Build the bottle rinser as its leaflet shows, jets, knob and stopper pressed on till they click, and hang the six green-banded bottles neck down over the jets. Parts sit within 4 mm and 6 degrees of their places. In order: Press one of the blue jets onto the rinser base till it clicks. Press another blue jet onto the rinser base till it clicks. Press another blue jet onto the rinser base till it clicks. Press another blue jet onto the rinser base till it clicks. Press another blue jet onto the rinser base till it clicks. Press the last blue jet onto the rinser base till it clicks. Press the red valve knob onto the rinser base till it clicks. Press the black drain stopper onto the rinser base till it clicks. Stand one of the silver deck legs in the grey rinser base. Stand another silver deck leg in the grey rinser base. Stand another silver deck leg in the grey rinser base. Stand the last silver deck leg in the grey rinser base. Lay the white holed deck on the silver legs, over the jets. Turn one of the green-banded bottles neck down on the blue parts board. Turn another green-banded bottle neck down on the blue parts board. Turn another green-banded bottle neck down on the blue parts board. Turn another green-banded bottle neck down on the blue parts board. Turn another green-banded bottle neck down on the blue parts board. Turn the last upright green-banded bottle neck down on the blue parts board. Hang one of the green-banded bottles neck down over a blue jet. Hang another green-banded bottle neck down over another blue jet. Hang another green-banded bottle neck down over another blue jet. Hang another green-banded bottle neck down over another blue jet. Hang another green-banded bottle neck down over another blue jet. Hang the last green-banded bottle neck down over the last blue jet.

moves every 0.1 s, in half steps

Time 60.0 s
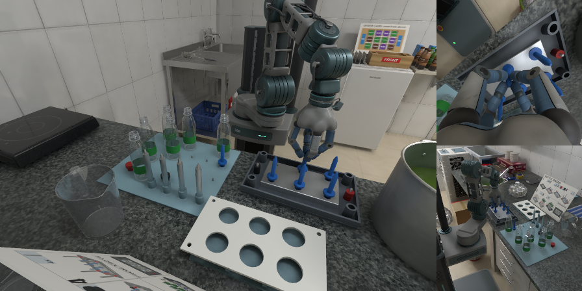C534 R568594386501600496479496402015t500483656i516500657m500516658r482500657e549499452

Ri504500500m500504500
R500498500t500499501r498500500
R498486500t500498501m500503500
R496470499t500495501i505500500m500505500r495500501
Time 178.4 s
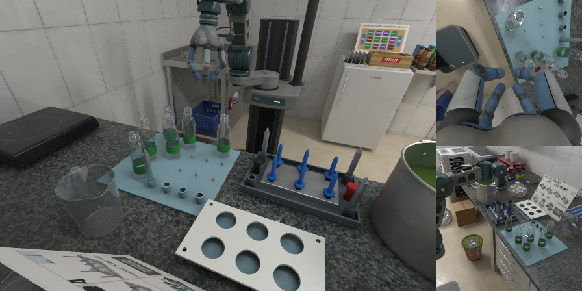C534 R486554447494599491400493496030t500475657i525500658m500525658r475500658e519496518

R463514513517510488500
R475512509509506493500
R487508506
R496506502
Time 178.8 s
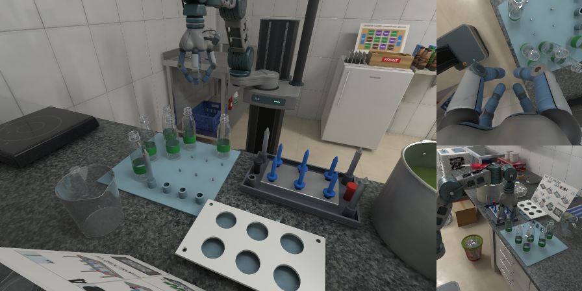C534 R480556449500600500400500500030t500475657i525500658m500525658r475500658e513500512

R500504500500502500500
hold
R500500500
hold
hold
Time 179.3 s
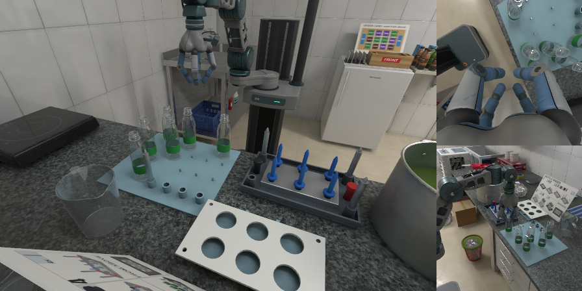C534 R480556449500600500400500501030t500475657i525500658m500525658r475500658e513501512

hold
B506500500
B516500500
B527500499
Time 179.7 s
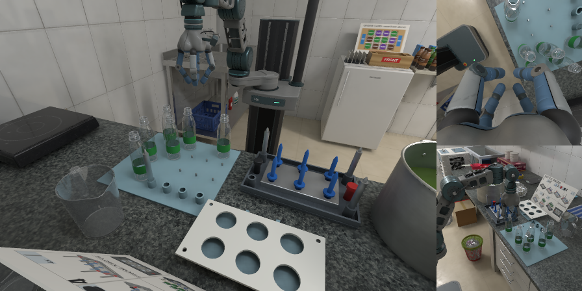C534 R479556445500600500400500501030t500475657i525500658m500525658r475500658e512501509

B537500499
B546500499
B554500499
B560500499
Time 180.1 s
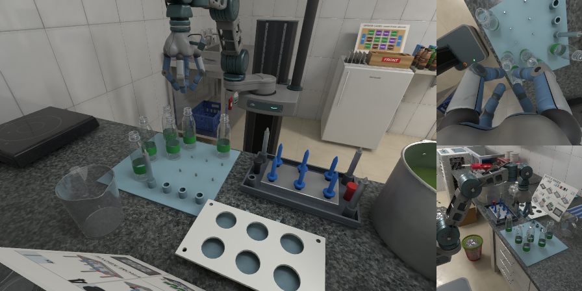C534 R470556425500600500400500501030t500475657i525500658m500525658r475500658e505501491

B564500499
B565500499
B564500499
B562500499
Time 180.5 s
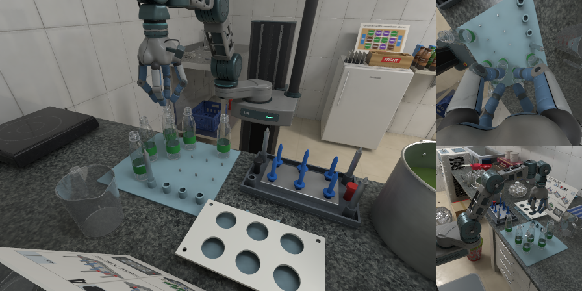C534 R459556399500600500400500501030t500475657i525500658m500525658r475500658e494501465

B558500499
B551500499
B543500499
B533500499
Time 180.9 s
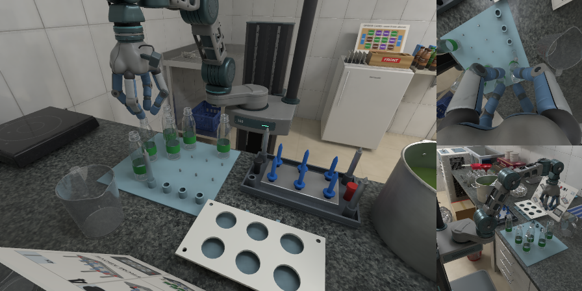C534 R451556379500600500400500502030t500475657i525500658m500525658r475500658e485501444

B523500500
B512500500
hold
hold
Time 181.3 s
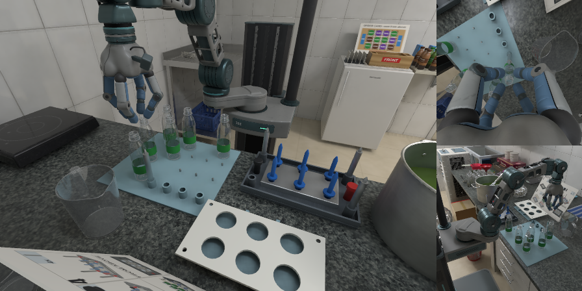C534 R449556376500600500400500502030t500475657i525500658m500525658r475500658e482501438

hold
hold
R500494500496500502500
R500490502493500505500
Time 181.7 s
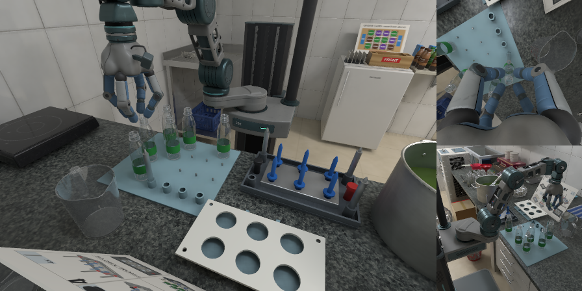C534 R449556375499600498400499502030t500475657i525500658m500525658r475500658e483500439

R500496502489500509500e518478528
R500508502489500509500
R504526498502498500500
R500544498513498490500
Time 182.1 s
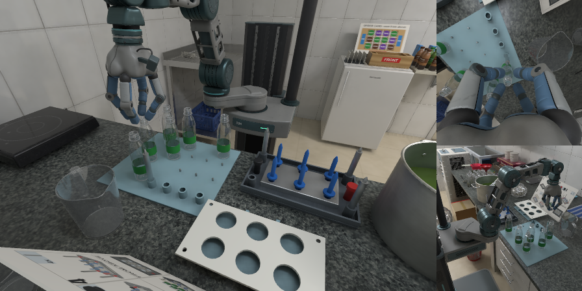C534 R449559376496600496400497501030t500475657i525500658m500525658r475500658e485498443

R497568494513500490500
R500582496
R500576500500500498500
R500564500
